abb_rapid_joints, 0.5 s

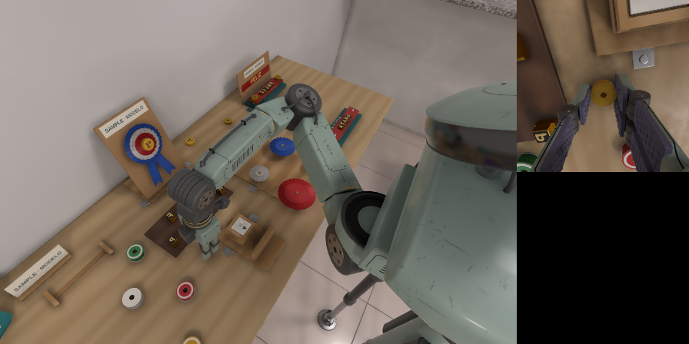R joints 44 105 -76 130 110 -91 9, 547 141 889, 0 0 -100, -98 20 0, 26. Torso joints 600. Base. Camera 293 351 1586, 30 -55 -78, -85 -52 4
MoveAbsJ [44.2,104.8,-76.4,129.8,110.0,-90.8,8.9], vmax, fine, tool0;
g_MoveTo 26.4;
Set_torso [600.2];
Set_base [0.0,0.0,0.0];

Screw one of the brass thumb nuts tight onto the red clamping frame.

MoveAbsJ [47.0,108.5,-63.5,127.0,120.7,-98.4,2.5], vmax, fine, tool0;
g_MoveTo 18.3;
